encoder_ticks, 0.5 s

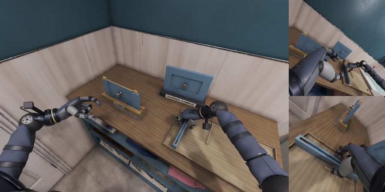R joints 44 20 -44 69 68 -68 -49, 594 -84 45, 0 0 -100, 29 96 0, 37, tips 15 21 124, 24 73 125, 6 73 126, -10 40 66, -21 39 60. L joints -21 34 34 112 116 -62 10, 410 323 259, 14 -97 -19, -99 -12 -12, 46, tips 15 -16 124, 24 -77 125, 7 -77 126, -10 -40 66, -22 -39 59. Torso joints 800. Base. Head 16 43. Camera 130 23 666, 70 20 -68, 28 -96 0
2550,2278,1552,2834,2823,1274,1496,37,15,21,124,24,73,125,6,73,126,-10,40,66,-21,39,60,1813,2438,2436,3320,3372,1346,2157,46,15,-16,124,24,-77,125,7,-77,126,-10,-40,66,-22,-39,59,800,0,0,2048,2231,2538

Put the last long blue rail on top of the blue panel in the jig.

2549,2278,1552,2834,2823,1275,1495,27,15,25,124,24,66,125,6,66,125,-10,40,66,-21,39,60,1813,2438,2436,3320,3372,1346,2157,46,15,-17,124,24,-77,125,7,-78,126,-10,-40,65,-21,-39,59,800,0,0,2048,2232,2539
